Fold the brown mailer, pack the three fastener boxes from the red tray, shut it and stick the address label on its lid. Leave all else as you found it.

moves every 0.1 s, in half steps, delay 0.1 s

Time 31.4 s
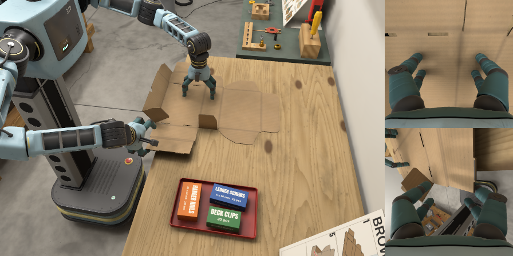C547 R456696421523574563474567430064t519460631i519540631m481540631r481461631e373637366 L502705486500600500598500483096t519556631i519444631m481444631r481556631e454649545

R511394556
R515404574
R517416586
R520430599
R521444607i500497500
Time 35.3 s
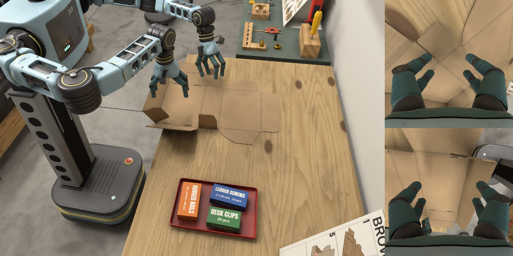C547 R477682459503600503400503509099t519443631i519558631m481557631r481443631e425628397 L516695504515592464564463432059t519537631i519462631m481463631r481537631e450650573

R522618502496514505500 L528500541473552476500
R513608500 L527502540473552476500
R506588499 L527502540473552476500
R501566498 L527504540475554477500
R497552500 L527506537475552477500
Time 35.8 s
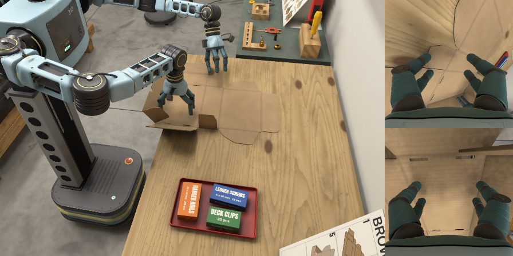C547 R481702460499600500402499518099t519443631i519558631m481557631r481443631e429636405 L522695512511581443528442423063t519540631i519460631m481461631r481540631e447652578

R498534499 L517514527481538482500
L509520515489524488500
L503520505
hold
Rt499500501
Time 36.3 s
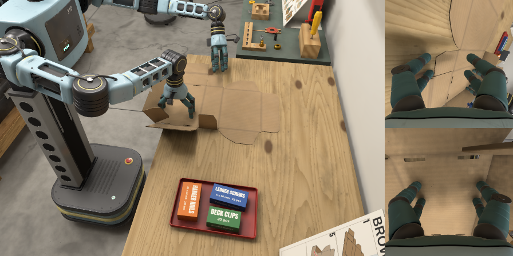C547 R481705460500600501402500518099t519443631i519558631m481558631r481443631e429638405 L525698516505574433506433426063t519540631i519460631m481460631r481540631e448653574

Ri500499501m500499500
hold
hold
hold
Rm500499501 L501500498
L503500497
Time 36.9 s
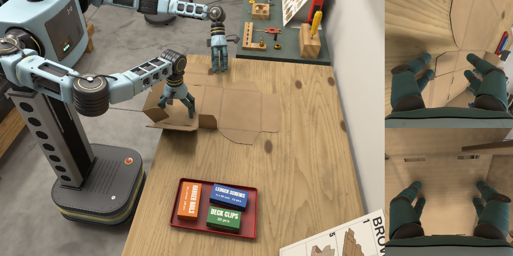C547 R481705460500600500402500519099t519443631i519558631m481558631r481443631e429638405 L525698516505574433506433426063t519540631i519460631m481460631r481540631e448654574

Rt499500500 L504500495
hold
Ri500498501
Rm500498501
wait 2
R496516499499498489500 L500500500
R493514499495498478500
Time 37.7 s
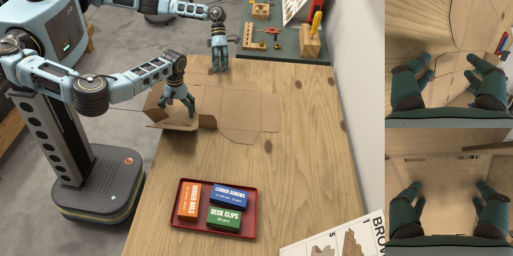C547 R481705460500600500402500519099t519443631i519558631m481558631r481443631e429638405 L525698516505574433506433426063t519540631i519460631m481460631r481540631e449653573

R493510499494498467500
R490510500493500464500t500500499i500497501m500497501r500499499 L500498497
R493512499494500472500 L496498479
L495498462
Ri500497501m500497501 L493496448
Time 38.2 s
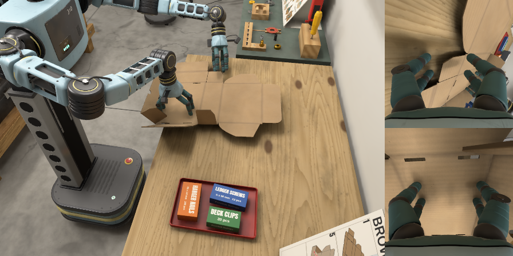C547 R480704460516599497403517518100t518442631i519558631m481558631r481442631e427637401 L525698515505574433506433426063t519540631i519460631m481460631r481540631e449653573

L491490444
R503522497501500506500 L492474447
R503524497503500518500t501501501i500497501m500497501r500501501 L494460451
R505528497504500527500 L493454448
R505528497506500528500t501502501 L491458441502500501500
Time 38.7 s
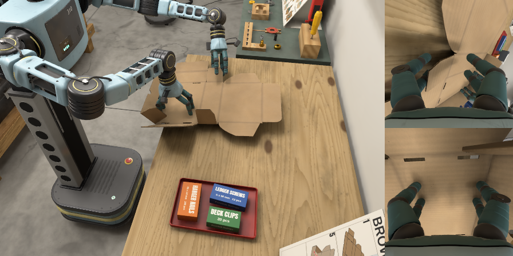C547 R480704460513599497403514518100t518442630i519558631m481557631r481442630e427637402 L524695505506575434506433426063t519540631i519460631m481459631r481540631e450653570

R503526497503500518500 L488470436504500501500
R500522497m500497501 L486482432507500501500m500502500
R497520497500500500500i500496501 L486496429510500500500m500503500
Rt500502501r500501501 L487508427512500502500
L487522430513500500500m500504500
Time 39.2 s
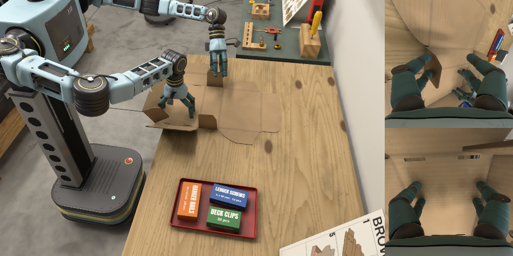C547 R481705460500600500402500518100t519442631i519558631m481558631r481442631e429638405 L522689493505577436506436424063t519540631i519460631m481458631r481540631e452651565

L489532434514500501500
Rr500502501 L490542443516500500500
Rm500496501 L494548451517500501500m500503500
L495538468513498500500
L491520485
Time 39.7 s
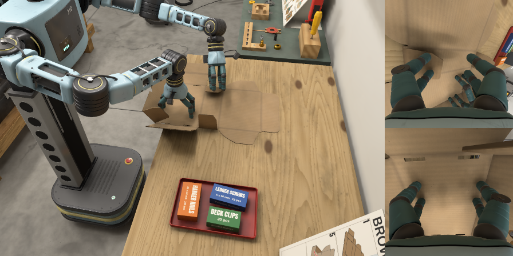C547 R481705460500600500402500518100t519442631i519558631m481558631r481442631e429638405 L520696480504583444506444417063t519540631i519460631m481461631r481540631e454650554

Ri500496501 L466490511498494499500
L431468531491490498500m500499500
Rt500503500 L404450548486488499500
L386444557483488499500m500498500
Rr500502500 L384446563486492501500m500498500
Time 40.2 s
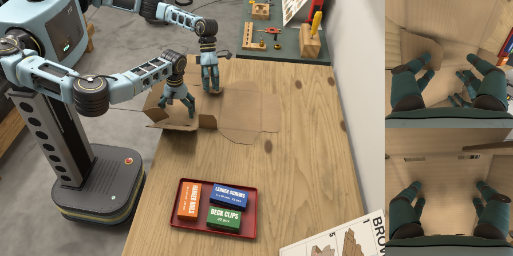C547 R481705460500600500402500518099t519442631i519558631m481558631r481442631e429638405 L511694482508583444510444418063t519540631i519460631m481462631r481540631e452653566

Rt499502501 L383450567489496501500
L387456573
Ri500495502r500503501 L388458577495500503500
Rm500496502 L390460578
L388464577497502503500
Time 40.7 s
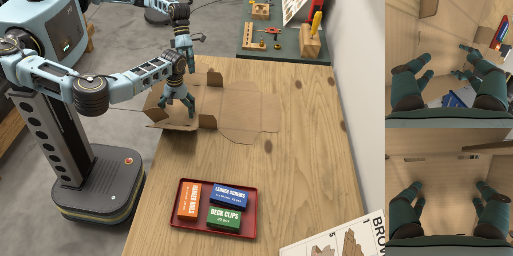C547 R481705460500600500402500518099t518443631i519558631m481558631r481442631e429638405 L488684496512578438513437423064t519540631i519460631m481461631r481540631e439651592

L387474573
L386490567499502502500
Ri500495501m500495501 L395518556499494502500
L412544542499484502500
L455562523500468503500
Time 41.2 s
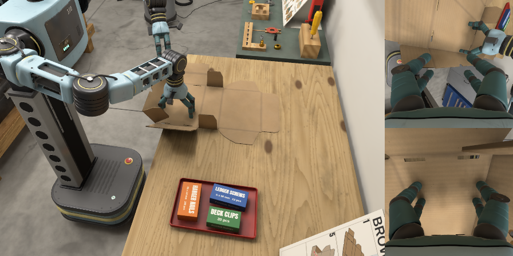C547 R481705460500600500402500519098t518443631i519558631m481558631r481443631e429638406 L466679510513577437514436424064t519540631i519460631m481461631r481540631e420639610

Rt500502501 L496564507500458503500
L534542497500464503500
L556520489499478502500
L565500483500494500500
L566490482500504500500
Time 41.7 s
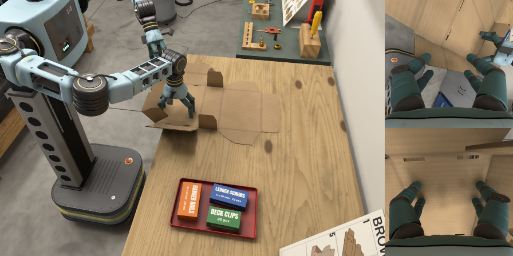C547 R481705460500600500402500519098t519442631i519557631m481557631r481442631e429638406 L465689513525577441531436430064t519540631i519460631m481460631r481540631e416638612

Rm500496501 L567488478501512498500
Rt500502500i500496501 L566490473498518499500
L565492468498522499500
L562494465498524499500
Rm500496501 L555494457500526500500
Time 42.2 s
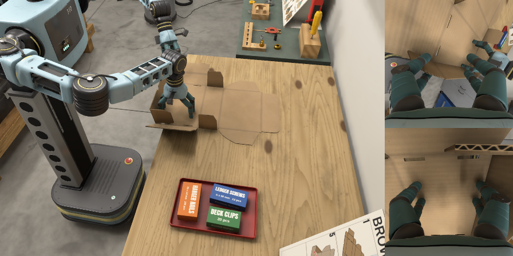C547 R481705460500600500402500519099t519443631i519557631m481557631r481443631e429638406 L478688509520577439525436427064t519540631i519460631m481458631r481540631e425646606

L545496449500526500500m500505501
L521496442500526497500
Rm500497501r500504501 L498498436500526497500m500511501
L478504438500524497500i500493500m500515501
L465510438498522499500i500491500m500518501
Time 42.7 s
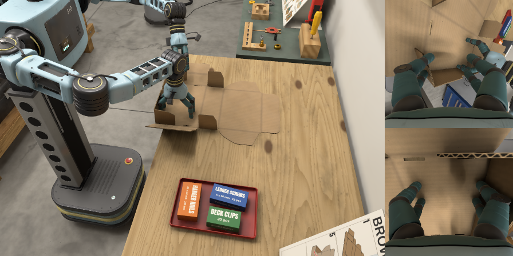C547 R481705460500600500402500519098t519443631i519557631m481557631r481442631e429639406 L485686500508577437511436424057t519540631i519467631m481449630r481540631e435652595

L457520439497524500500i500488499m500523501
L451530440496526502500i500484499m500527501
L455530451497528500500i500493500m500518499
Rr500503501 L456530462499528502500i500501500
L466522475500522500500m500504500
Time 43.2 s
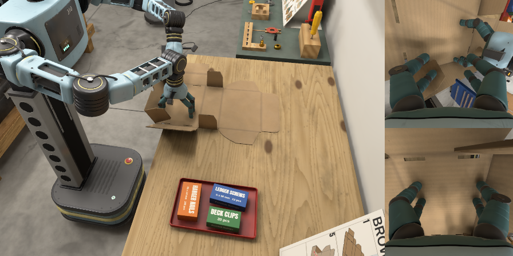C547 R481705460500600500402500518098t519443631i519558631m481558631r481443631e429638405 L477690488497577436496436423067t519540631i519457630m481469631r481540631e439656588

Rt499501501 Lm500499500
Rm500496502 Lm500495501
Rr500502501 L497502497m500493501
Lm500492501
Lm500492500
